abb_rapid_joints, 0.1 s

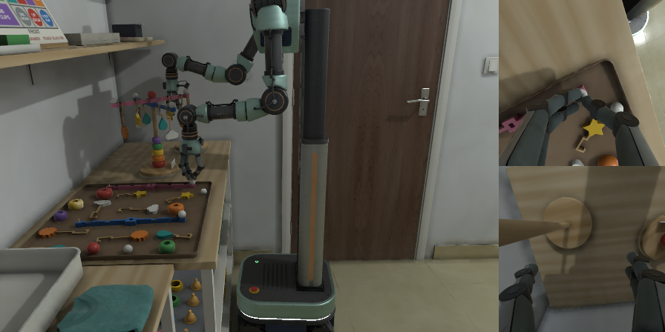R joints 25 -3 84 -3 -108 -90, 542 -218 1038, 0 0 -100, 0 100 0, 126, tips 0 -75 146, 12 74 147, -12 74 147. L joints -9 5 96 5 -86 -25, 363 264 875, 0 0 -100, -91 42 0, 1, tips 0 9 145, 12 -9 146, -12 -11 146. Torso joints 932. Base. Camera 39 1633 1390, 7 -94 -33, -100 -7 -2
T_ROB_R: MoveAbsJ [24.7,-2.9,83.6,-2.9,-108.3,-89.7], vmax, fine, tool0;
T_ROB_R: g_MoveTo 126.1;
T_ROB_R: Set_thumb [0.0,-74.9,145.6];
T_ROB_R: Set_index [11.5,73.6,146.7];
T_ROB_R: Set_middle [-11.5,73.6,146.7];
T_ROB_L: MoveAbsJ [-9.4,4.7,95.6,4.7,-85.9,-24.7], vmax, fine, tool0;
T_ROB_L: g_MoveTo 1.5;
T_ROB_L: Set_thumb [0.0,8.6,144.6];
T_ROB_L: Set_index [11.5,-8.8,145.9];
T_ROB_L: Set_middle [-11.5,-11.2,146.4];
Set_torso [931.5];
Set_base [0.0,0.0,0.0];

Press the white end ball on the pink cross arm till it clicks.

T_ROB_L: MoveAbsJ [-9.1,4.9,94.9,4.9,-85.5,-24.7], vmax, fine, tool0;
T_ROB_L: g_MoveTo 0.0;
T_ROB_L: Set_thumb [0.0,8.1,144.4];
T_ROB_L: Set_index [11.5,-7.4,146.0];
T_ROB_L: Set_middle [-11.5,-8.9,146.0];
